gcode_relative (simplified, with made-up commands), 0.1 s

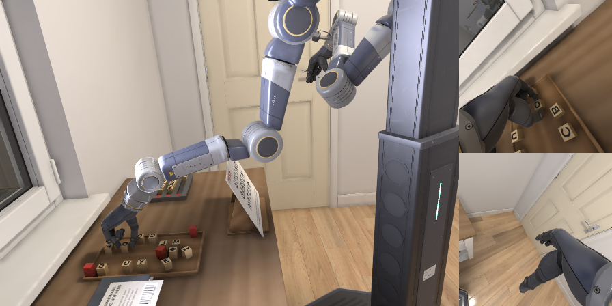R 422 -165 335, 0 0 -100, 100 0 0, 96, tips 15 -12 123, 21 106 124, 4 106 125, -13 107 122, -28 104 102. L 262 674 31, 0 0 -100, -52 -85 0, 13, tips 15 -27 124, 15 -67 126, 7 -44 74, -10 -40 66, -21 -39 59. Base. Camera -587 724 550, 85 -40 -34, -46 -88 -10

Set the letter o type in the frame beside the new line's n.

T2 G91 G1 X0.0 Y0.0 Z0.0 A0.0 B0.0 C0.0 S7.7
T2 M100 (thumb) 0.1 -5.4 0.0
T2 M100 (index) 1.0 5.2 0.4
